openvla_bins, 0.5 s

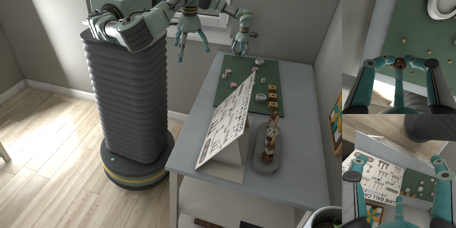R 70 -263 1064, 0 76 65, 42 -59 69, 142, tips 0 -82 147, 71 41 147, -71 41 147. L 460 -407 1720, 0 76 65, 63 50 -59, 25, tips 0 22 146, 16 -9 145, -19 -11 146. Base. Camera 857, 0 -76 -65

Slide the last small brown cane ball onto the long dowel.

128 128 128 128 128 128 255 128 128 128 128 128 128 128 128 128 110 82 56 128 112 114 18 128 128 128 128 128 128 127 128 128 128 128 128
